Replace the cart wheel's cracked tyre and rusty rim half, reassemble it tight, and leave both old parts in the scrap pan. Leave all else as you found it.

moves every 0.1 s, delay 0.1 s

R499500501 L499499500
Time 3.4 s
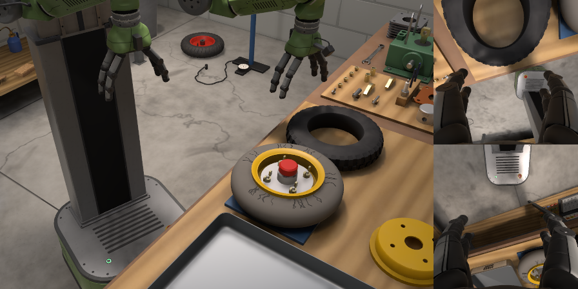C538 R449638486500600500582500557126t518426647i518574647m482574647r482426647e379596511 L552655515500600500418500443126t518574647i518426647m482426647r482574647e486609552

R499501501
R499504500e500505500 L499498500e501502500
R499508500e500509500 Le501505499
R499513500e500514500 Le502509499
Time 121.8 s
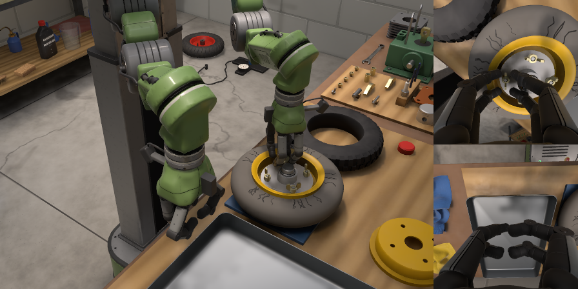C538 R485648382500600500559500581000t500500647i518511608m482511608r482489608e463609453 L534666451500600500519500402013t519515647i518486647m482485647r482515646e519623525

Li500499500
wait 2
Lt500495500i500504500m500505500r500495500
hold
Lt500495500i500504500m500505500r500495500
Lt500495500i500505500m500505500r500495500
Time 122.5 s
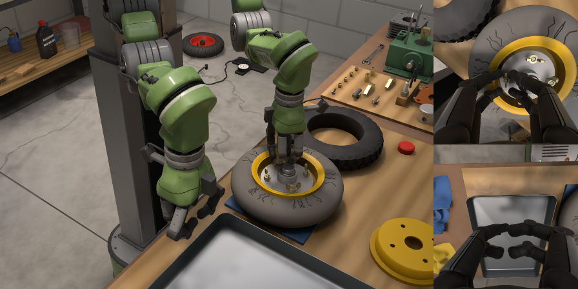C538 R485648382500600500559500581000t500500647i518511608m482511608r482489608e463609453 L534666452500600500519500402007t519512647i518488646m482488647r482512647e519623525

Lt500495500i500505500m500505500r500495500
Lt500495500i500505500m500505500r500495500
Lt500498499i500503499m500503499r500497499
Lt500494496i500509495m500510495r500491495
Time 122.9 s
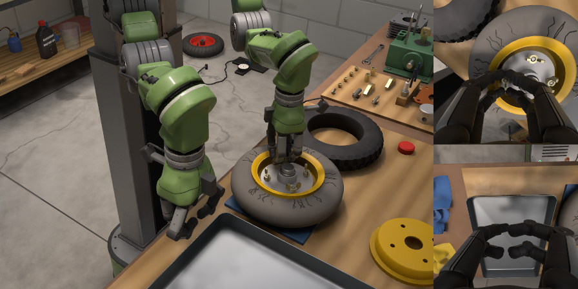C538 R485648382500600500559500581000t500500647i518511608m482511608r482489608e463609453 L534666452500600500519500402000t519507647i518491647m482492648r482508647e519623525

L499500501500493500500t500490495i500515492m500515492r500485492
L500499501500482500500t500489494i500516491m500516491r500484491
L500499502500474500500i500515493m500515492r500485492
L500498502500471500500
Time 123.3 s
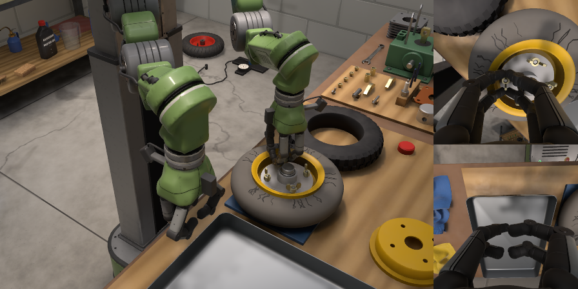C538 R485648382500600500559500581000t500500647i518511608m482511608r482489608e463609453 L534666452500600500534500406000t519506646i518493646m482494646r482507646e519623525

L500496501500477500500i500515493
L501492501500488500500r500487494
R500499501 L501488501500496500500
L500483501t499492496i500513494m500512494r500489495
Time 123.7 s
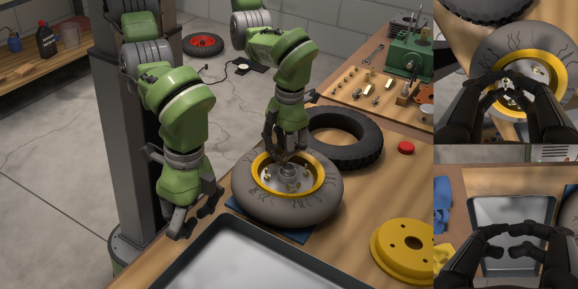C538 R485648382500600500559500581000t500500647i518511608m482511608r482489608e463609453 L534664452500600500557500418000t519506646i518493646m482494646r482506646e519622524

L506479503500499500500t499493497i500510495m500510495r500491496
L518478506500498500500
L534485511500496500500
L550495515500494500500
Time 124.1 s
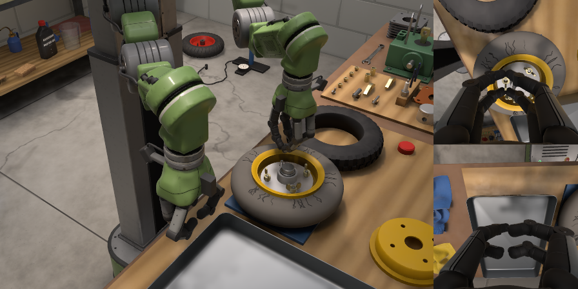C538 R484648382500600500559500581000t500500647i518511608m482511608r482489608e463609453 L539656453500600500559500419000t519507646i518492646m482494646r482507646e521620523

L559503518500493500500
L562505518500493500500
L562506518500493499500i500512495m500512495r500489495
L562505518500493499500t500491496i500514494m500513494r500487494
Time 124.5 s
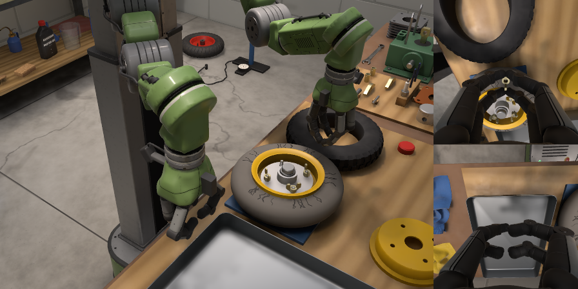C538 R485648382500600500559500581000t500500647i518511608m482511608r482489608e463609453 L563657459499600500567501425000t519507646i518492646m482494646r482507646e530619525

L562505518500492499500t500490495i500516493m500515493r500486493
L562505518499492499500
L562505518499493499500
L562505518500493499500e532481499
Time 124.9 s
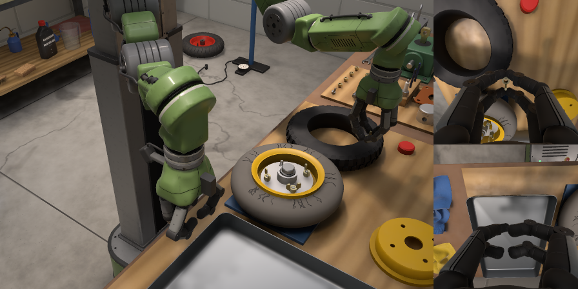C538 R485648382500600500559500581000t500500647i518511608m482511608r482489608e463609453 L589660466499600500574501433000t519507646i518493646m482494646r482507646e542616525

L557508517500493499500e531480499
L548513515499494499500e528483500
L534520511499495499500e519488500
L520526506
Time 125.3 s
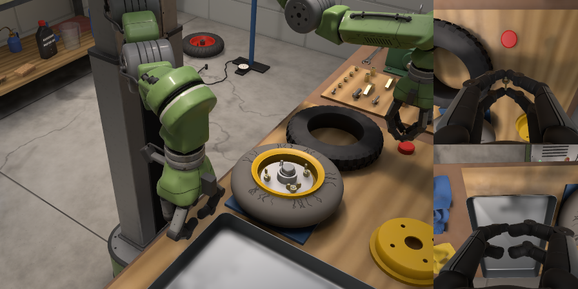C538 R485648382500600500559500581000t500500647i518511608m482511608r482489608e463609453 L611665472499600500580501440000t519507646i518493646m482494646r482507646e554609525

L509532503
L502535502
L499531501
L498525500
